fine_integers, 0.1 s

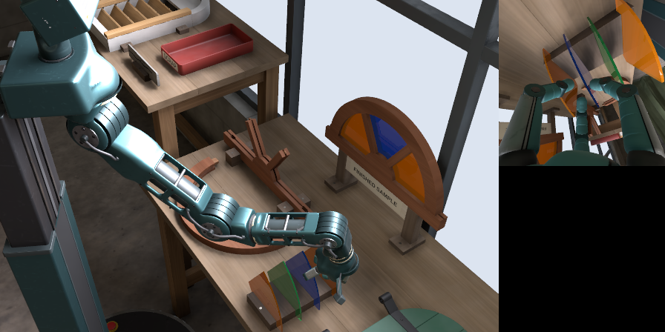R 567 -138 145, -23 44 -87, -79 43 43, 30, tips 0 -23 152, 20 12 152, -20 12 152. Base. Camera 316 -1033 1329, 7 74 -67, 100 -9 -1
56690,-13817,14541,-14561,26480,8054,3002,0,-2320,15231,2023,1168,15235,-2024,1168,15244,0,0,0

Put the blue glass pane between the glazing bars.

56344,-13285,13781,-14559,26480,8053,2527,0,-1970,15231,1723,1018,15235,-1724,1018,15244,2,0,2
